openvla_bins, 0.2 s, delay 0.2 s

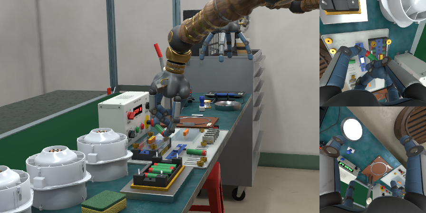R 299 -226 1977, 3 98 18, -32 18 -93, 195, tips 0 -110 179, 109 0 179, 0 109 179, -109 0 179. L 8 62 1385, -20 94 28, -90 -6 -44, 0, tips 0 -15 157, 39 0 180, 0 24 111, -40 0 180. Base. Camera 426, -3 -98 -18

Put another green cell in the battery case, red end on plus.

128 128 128 128 128 128 255 128 128 128 128 128 128 128 128 128 128 128 128 126 134 96 129 103 113 0 128 128 128 128 128 128 128 128 128 128 128 128 128 128 128
